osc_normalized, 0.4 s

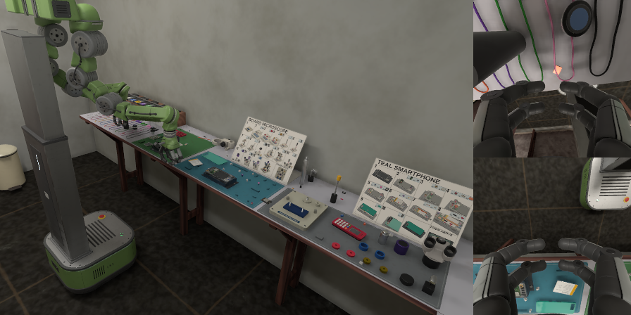R 250 -527 99, 0 0 -100, -1 100 0, 18, tips 18 -17 131, 18 17 131, -18 17 130, -18 -17 130. L 387 195 54, -19 4 -98, -19 -98 -1, 20, tips 19 18 131, 18 -18 131, -18 -18 131, -18 18 131. Base. Camera -571 -1587 807, 70 55 -45, 64 -76 7

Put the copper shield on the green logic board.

[0.000, 0.000, 0.000, 0.000, 0.000, 0.000, 0.72, 0.000, 0.000, 0.000, 0.000, 0.000, 0.000, 0.000, 0.000, 0.000, 0.000, 0.000, 0.000, 0.007, -0.056, -0.147, 0.000, 0.000, 0.000, 0.69, 0.000, 0.000, 0.000, 0.000, 0.000, 0.000, 0.000, 0.000, 0.000, 0.000, 0.000, 0.000, 0.000, 0.000, 0.000]
